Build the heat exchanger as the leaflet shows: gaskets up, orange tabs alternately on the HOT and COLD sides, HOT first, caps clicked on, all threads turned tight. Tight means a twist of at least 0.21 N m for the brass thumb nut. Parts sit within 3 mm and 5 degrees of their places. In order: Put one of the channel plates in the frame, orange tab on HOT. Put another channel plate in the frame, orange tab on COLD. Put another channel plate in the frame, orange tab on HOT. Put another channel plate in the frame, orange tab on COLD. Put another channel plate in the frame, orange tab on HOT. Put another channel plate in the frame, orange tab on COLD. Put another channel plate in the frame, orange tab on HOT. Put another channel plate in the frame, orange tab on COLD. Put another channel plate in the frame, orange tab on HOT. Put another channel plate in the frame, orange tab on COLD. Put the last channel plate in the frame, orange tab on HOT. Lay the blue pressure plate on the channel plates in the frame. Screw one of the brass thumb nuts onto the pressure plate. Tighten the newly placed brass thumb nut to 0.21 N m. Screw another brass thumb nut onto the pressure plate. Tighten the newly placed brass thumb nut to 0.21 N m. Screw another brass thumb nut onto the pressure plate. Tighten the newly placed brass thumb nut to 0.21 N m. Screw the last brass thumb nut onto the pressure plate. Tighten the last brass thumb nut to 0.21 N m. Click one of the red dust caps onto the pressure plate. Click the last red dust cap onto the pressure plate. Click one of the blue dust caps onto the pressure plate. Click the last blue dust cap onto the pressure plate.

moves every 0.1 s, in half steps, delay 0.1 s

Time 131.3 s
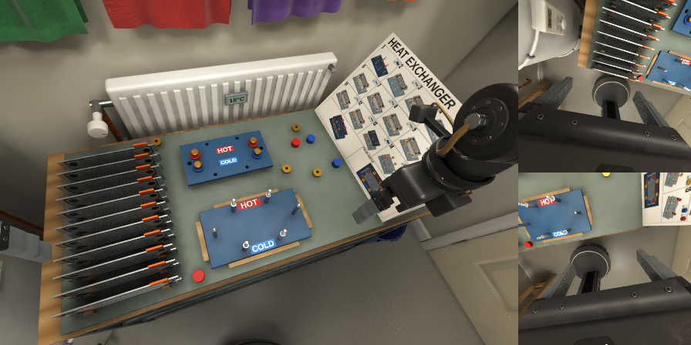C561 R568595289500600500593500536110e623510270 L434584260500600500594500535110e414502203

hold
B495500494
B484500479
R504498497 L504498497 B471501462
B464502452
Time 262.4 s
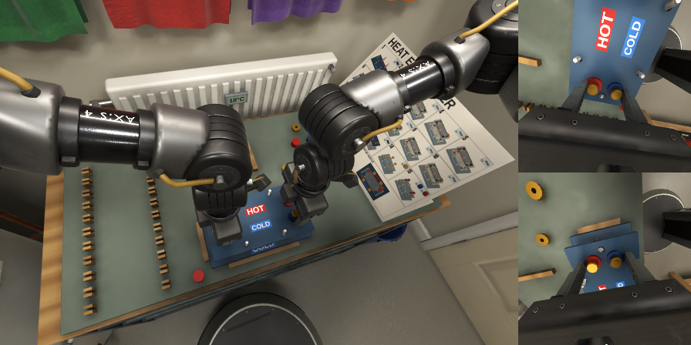C561 R537638303500600500532500405076e586542326 L498638290501600500532500405065e445540280

hold
hold
R500480500 L499480502
R501446503 L496444503500498500500
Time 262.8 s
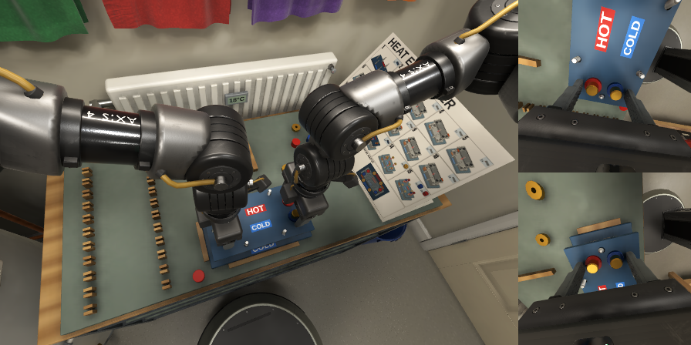C561 R537638304500600500532500405076e586542326 L498638290501600500532500405076e445540280

R516440522502506501500 L484432519504490497500
R537470550500516500500 L460454543507478495500
R556510575500524500470 L441488567509468491470e438488476
R562532590500526500500 L433506578508462488500
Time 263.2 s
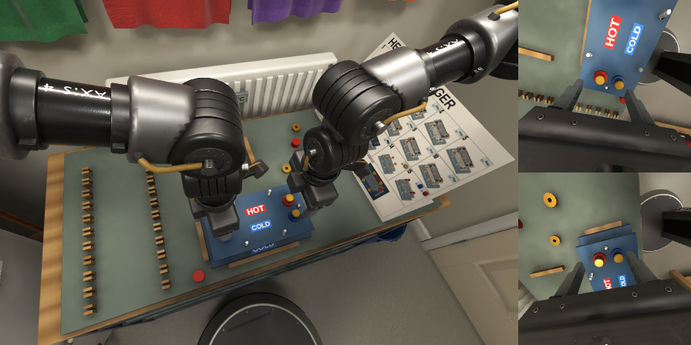C561 R540630307500600501528501404076e592535327 L494628293502600502538501407076e440534278

R565540593500526500500 L430512581509460487500
R567540590500524500500 L430514577511462488500
R564540586500524500500 L431514575511462488500
R564540586500526500500e548518493 L433512576511462488500
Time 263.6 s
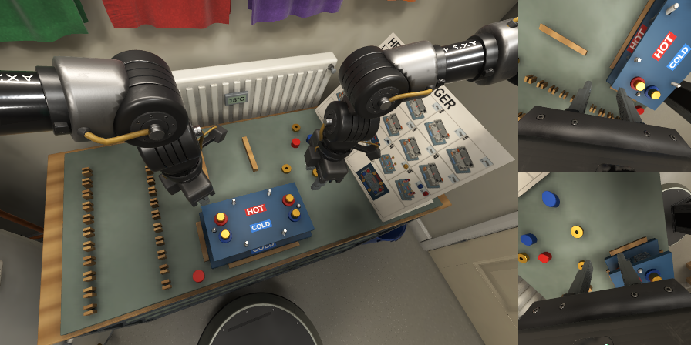C561 R553637325500600500511500401046e607539327 L481630309509599509560502420046e428536273

R551532571500522500500e530508495 L432514577511462488500
R529518540e514504498 L432516577510462489500
L428516580512462490500e481522484
L429522574513462491500e490528493
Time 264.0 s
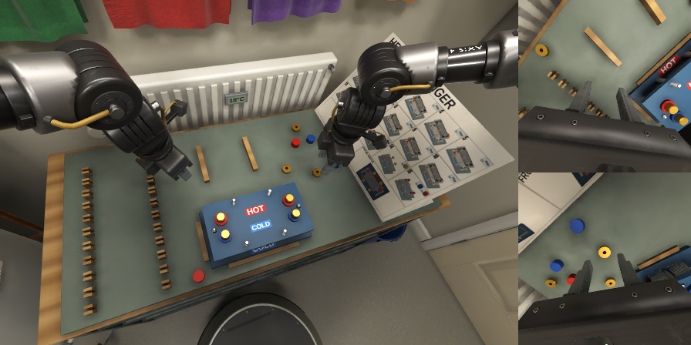C561 R563643338500600499497499400046e613542326 L468633324513597519579501438046e422540269

L428520576515462492500
L432530573515462492500
L433532576514460494500
L433536576516460495500
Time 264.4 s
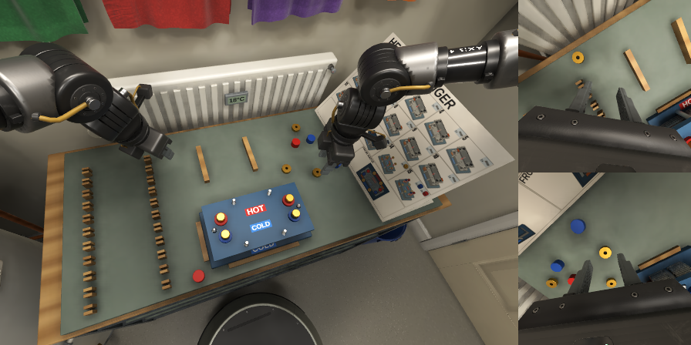C561 R563643338500600500497500400046e613541326 L454637339513594530592500460046e421547267

L448528559513470497500
L471516530507484499500
hold
hold
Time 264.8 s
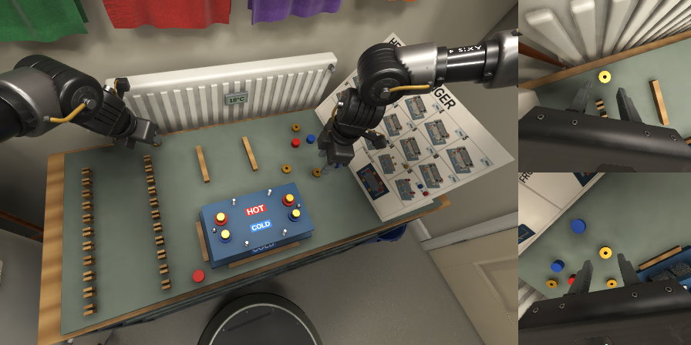C561 R563643338500600500497500400046e613541326 L444643350508592539598500480046e424554268

hold
hold
hold
R498528499
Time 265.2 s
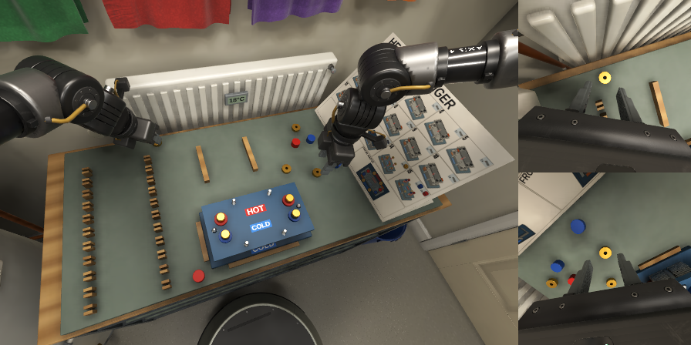C561 R563643338500600500497500400046e613541326 L444643350508592539598500480046e424554268

R497554496
R500564496
R498550499
R500538500
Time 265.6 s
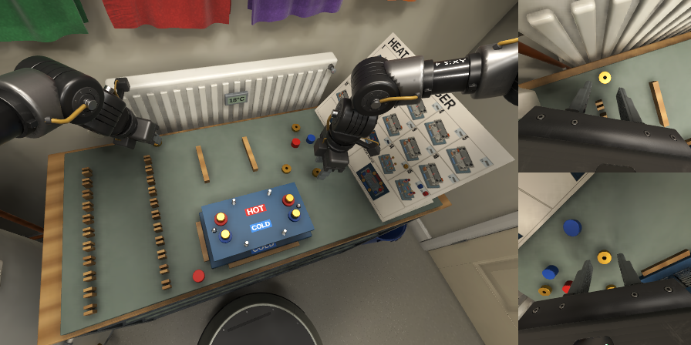C561 R562650338500600499498499400046e611547325 L444643350508592539598500480046e424554268

R500526500 L500498500
hold
R500504500
hold
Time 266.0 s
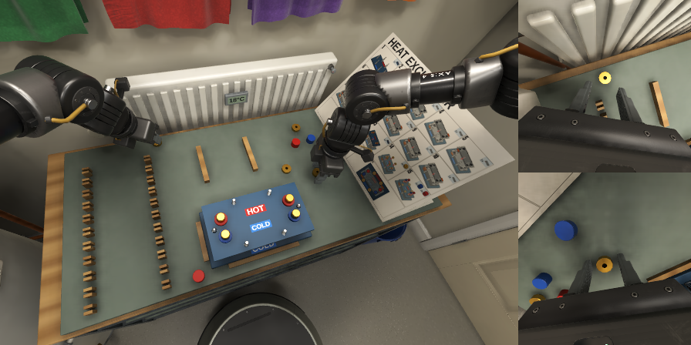C561 R562656338500600499498499400046e610551325 L444643350508592539598500480046e424554268

R500500500502500501460
R500498500500500500460
R500498500500500500460
hold
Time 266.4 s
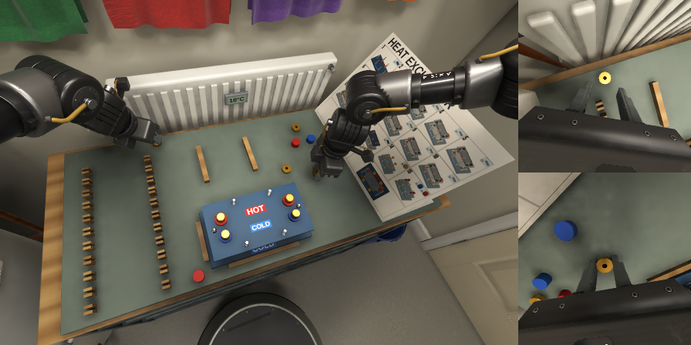C561 R562656338500600500498500400027e610551325 L444643350508592539598500480046e424554268

R500500500
hold
R498482495
R494450486500502500500
R480426468500506500500
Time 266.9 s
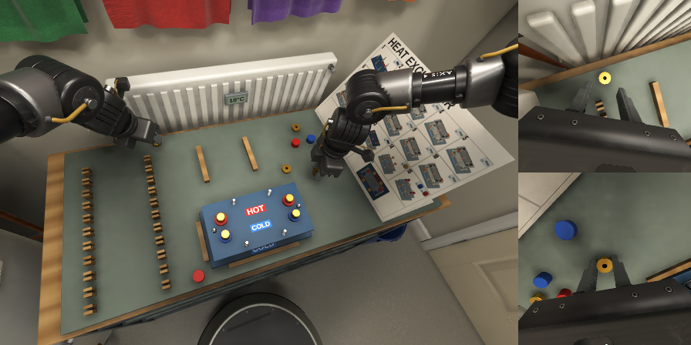C561 R562654337500600500497500400026e610550325 L444643350508592539598500480046e424554268

R467422445500512500500
R456428428500514500500
R453434425498516499500
R453434425498516499500
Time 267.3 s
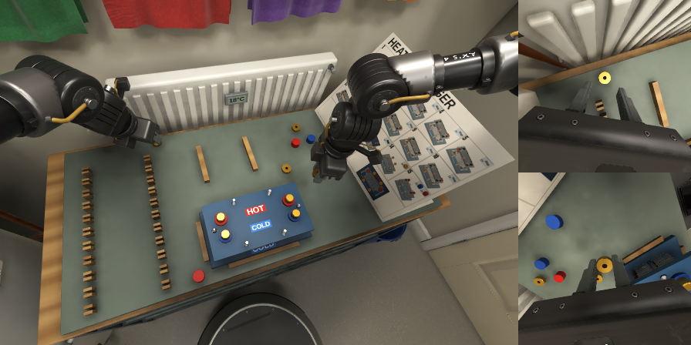C561 R556640327499600501490501401026e610543326 L444643350508592539598500480046e424554268

R453434425498516499500e450458506
R454436423500516500500e437442504 Le500502500
R452442417500516500500e430442501
R449460414498518499500e420464498 Le498496499
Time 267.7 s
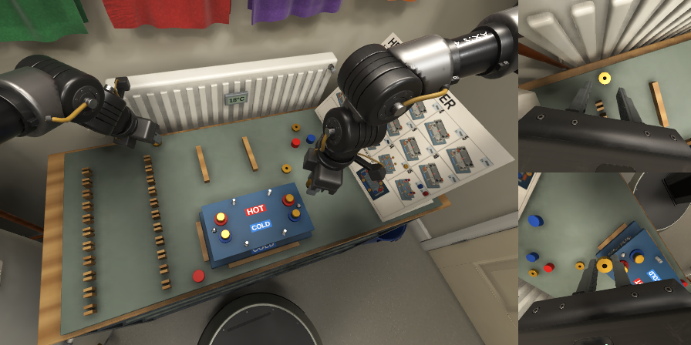C561 R547627312500600501479501402026e601535327 L444643351508592539598500480046e424554268

R445486409498518499500e409490494
R444514411498518499500e395494490
R449540414500516500500e390514482
R460540433500514500500
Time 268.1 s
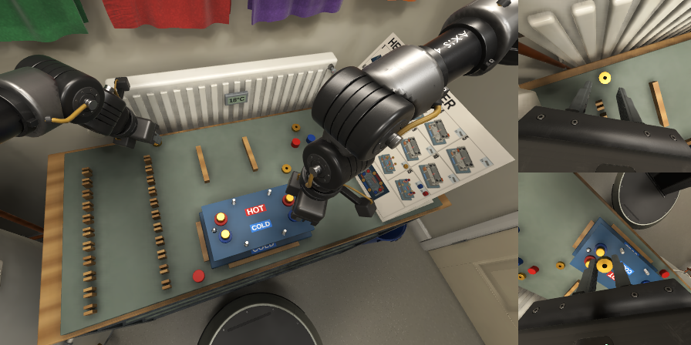C561 R536626295500600500468500405026e583530326 L444643350508592539598500480046e424553269

R479524462
hold
hold
hold
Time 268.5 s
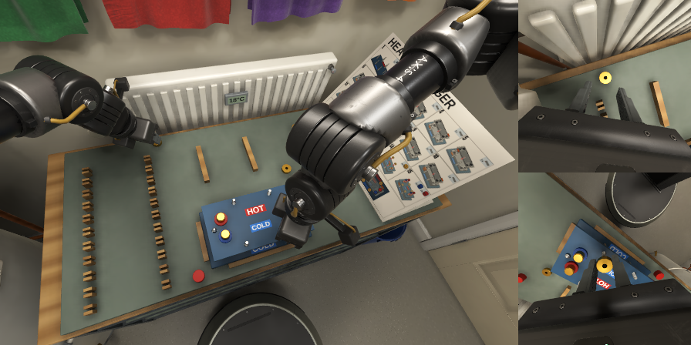C561 R532630288500600500463500407026e572533324 L444643350508592539598500480046e424553269

hold
hold
R500514500
R502526501500494500500
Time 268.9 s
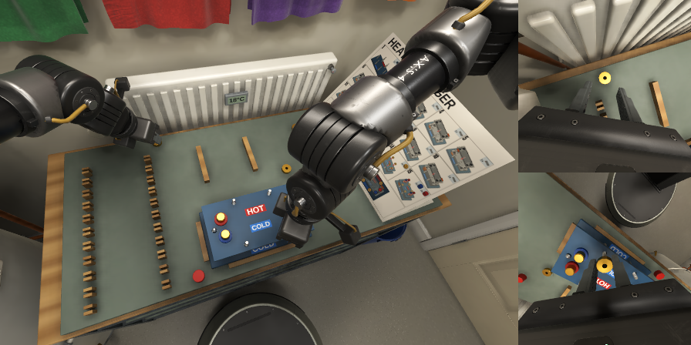C561 R532631289500600500463500407026e572533324 L444643350508592539598500480046e424553269

R504526502500462500500
R502514501500428500500
R500506500500406500500
R498502499500400500500
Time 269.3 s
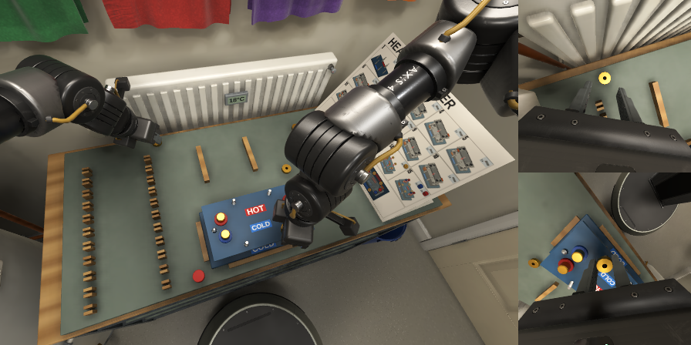C561 R533635289500600500493500400026e572537324 L444643350508592539598500480046e424553269

R498502499499398502500e496490500
R500504500499400502500
R502504501500400500500
R500504500500400500500
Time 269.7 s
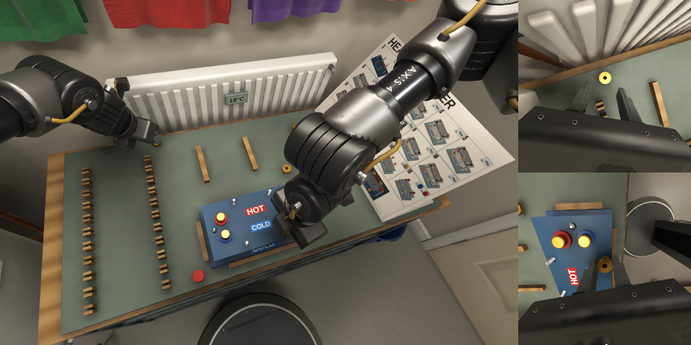C561 R532636289500600500557500418026e572535324 L444643350508592539598500480046e424553269

R500504500500398500500
R500504500500400500500
R500504500500400500500e490492497
R500504500500400500500
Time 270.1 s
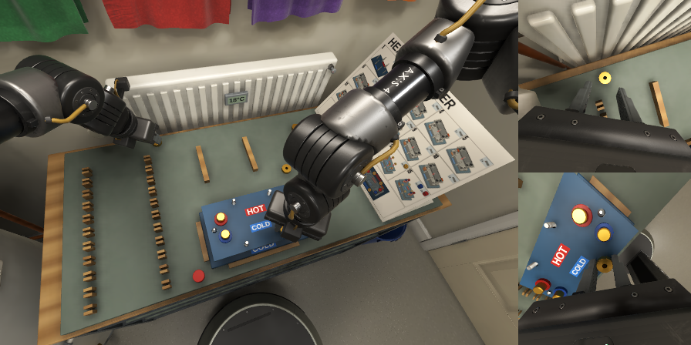C561 R532636289500600500596500471026e571535324 L444643350508592539598500480046e424553269

R500504500500400500500
R501504498500404500500
R500506500500436500500
R500508500500478500500
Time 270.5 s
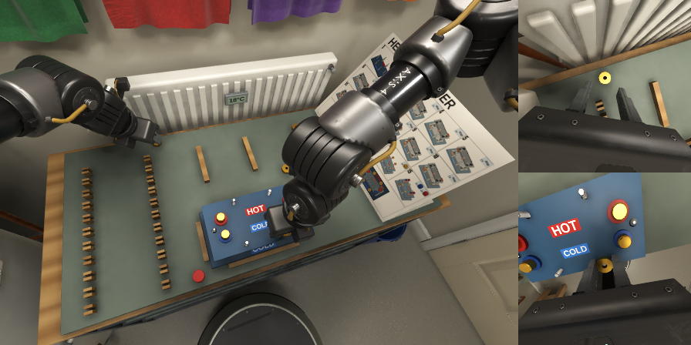C561 R532637289500600500594500535026e569534323 L444643350508592539598500480046e424553269

R500506500500540500500
R502502501500588500500e504508502
R502502501500616500500
R502504501500624500500
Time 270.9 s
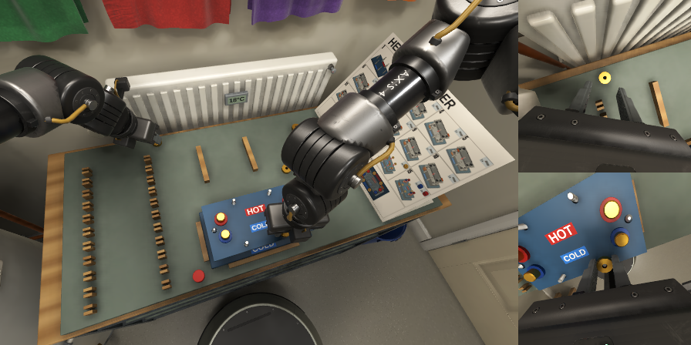C561 R532638289500600500600500506026e570535323 L444643350508592539598500480046e424553269

R502504501500626500500
R500504500500624500500
R500504500500624500500e504510502
R500504500500626500500
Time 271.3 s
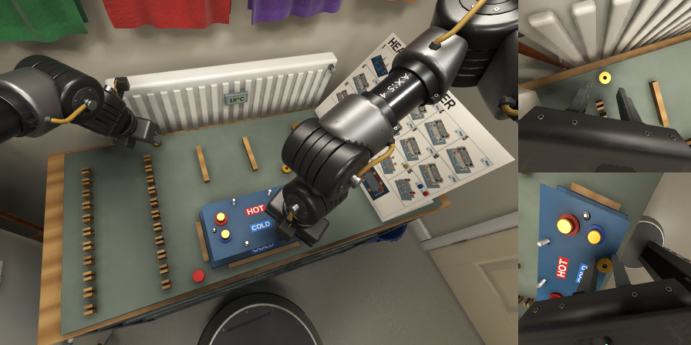C561 R532638289500600500573500431026e571538324 L444643350508592540598500480046e424553269

R500504500500626500500
R500502500500624500500
R500502500500624500500
R500502500500624500500
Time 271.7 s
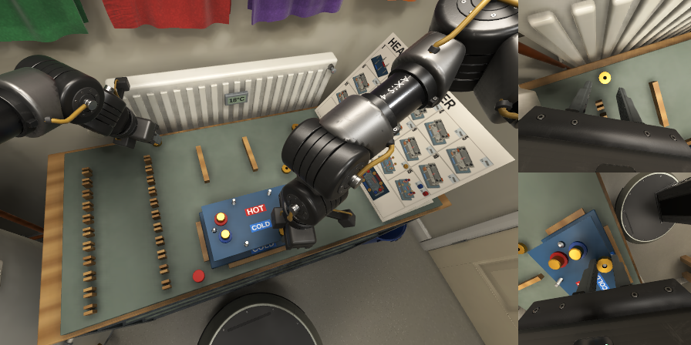C561 R532638289500600500500500400026e572540324 L444643350508592539598500480046e424553269

R500502500500626500500e504512500
R502502501500624500500
R502504501500624500500
R502504501500622500500
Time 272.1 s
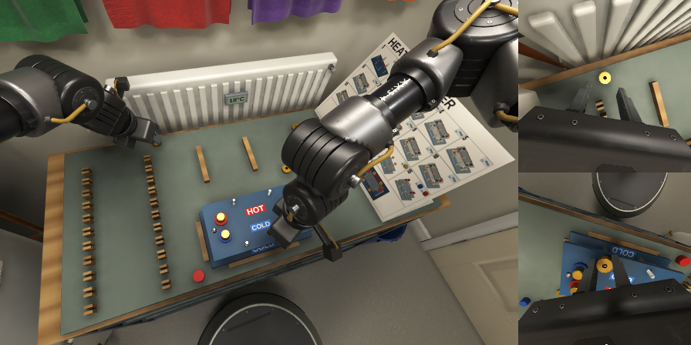C561 R532638289500600500426500433026e573542324 L444643350508592540598500480046e424553269

R502504501500622500500e504512500
R502504501500622500500e497492501
R502502501498622499500e492484498
R502502501498622499500
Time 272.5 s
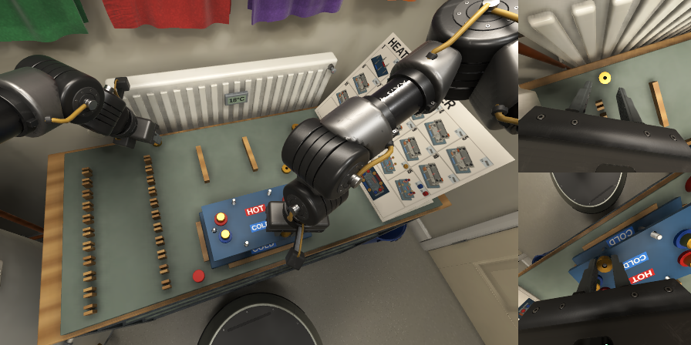C561 R532638289499600500400499507025e574544324 L444643350508592540598500480046e424553269

R502502501498624499500
R502502501498622499500
R502502501498622499500e503510499
R500502500498622499500e497492501
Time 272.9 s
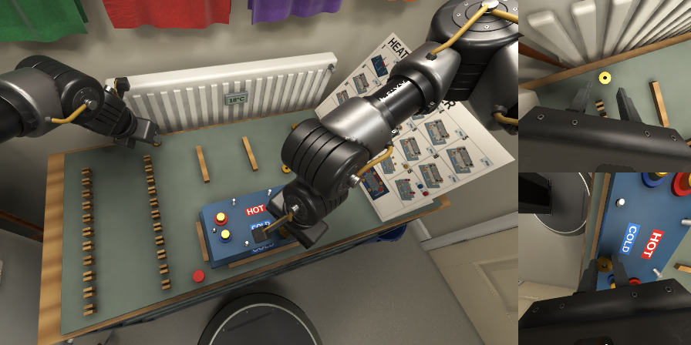C561 R532638289500600500437500578025e574544324 L444643350508592539598500480046e424553269

R502502501498624499500e492484498
R502502501498624499500
R502502501498622499500
R502502501500614500500e503512499
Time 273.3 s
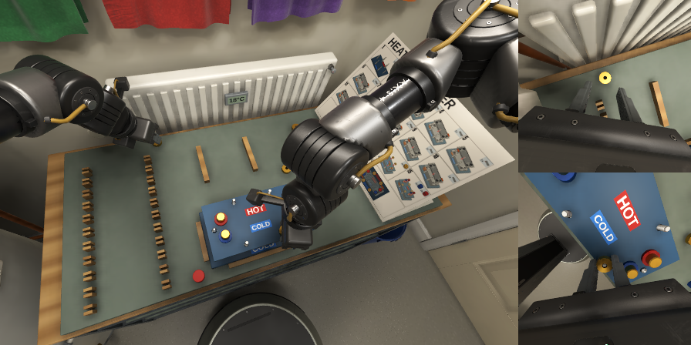C561 R532638289500600500514500599025e573542324 L444643350508592540598500480046e424553269

R502502501500576500500
hold
hold
hold
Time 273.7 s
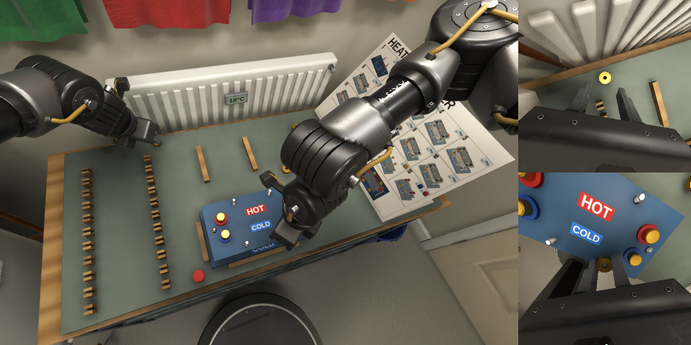C561 R532638289500600500555500584025e574544324 L444643350508592540598500480046e424553269

R502502501500500500511
hold
hold
R500502500
R498500499500492500500
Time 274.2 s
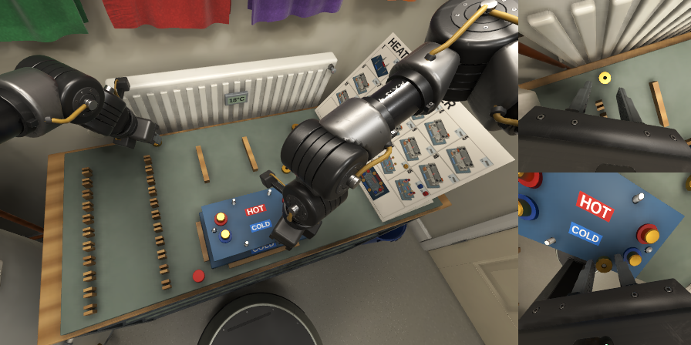C561 R532639289500600501555500583036e574544324 L444643350508592539598500480046e424553269

R498500499500456500500
R500500500500414500500
R500500500500388500500e494486499
R500498500500382500500
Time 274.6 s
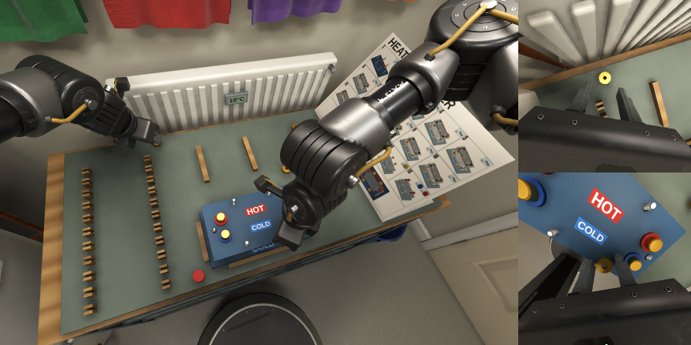C561 R532639289500600500531500595036e574544324 L444643350508592539598500480046e424553269

R500498500500382500500
R501500498500384500500
R501500498500382500500e492486498
R500498500500382500500
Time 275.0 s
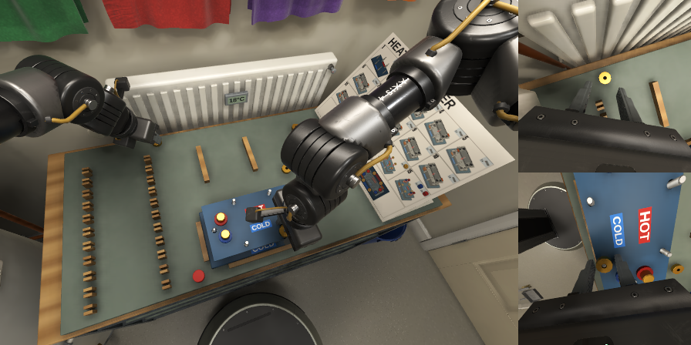C561 R532639289500600500455500589036e573541324 L444643350508592539598500480046e424553269

R500498500500382500500
R502500501500382500500
R500500500500382500500e494486499
R500500500500382500500
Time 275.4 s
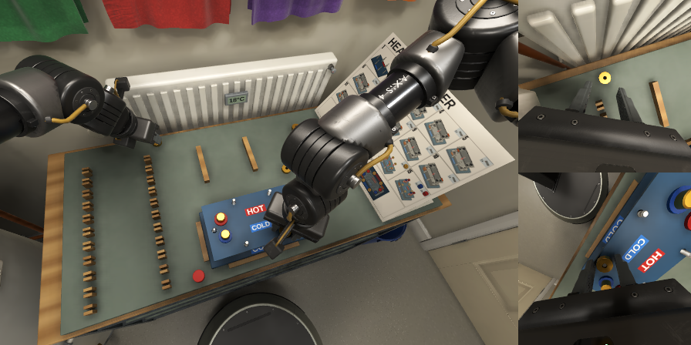C561 R532639289500600500405500531036e572539324 L444643350508592539598500480046e424553269

R500498500500382500500
R500500500500384500500
R500498500500384500500e492486498
R500500500500384500500
